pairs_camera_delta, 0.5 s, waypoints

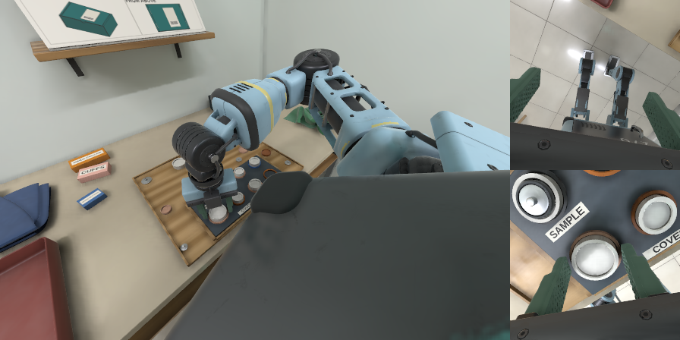R -99 106 448, -1 71 71, 95 -21 22, 55. L -240 140 25, 0 70 71, 51 -61 61, 110. Base. Head -60 45. Camera 436, 0 -70 -71

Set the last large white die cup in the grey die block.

R: position x=-32 y=-55 z=+0 | L: position x=+0 y=+0 z=+0 | base forward=+0 left=+0 turn_left=+0.0 | head pan=+0.0 tilt=-0.1
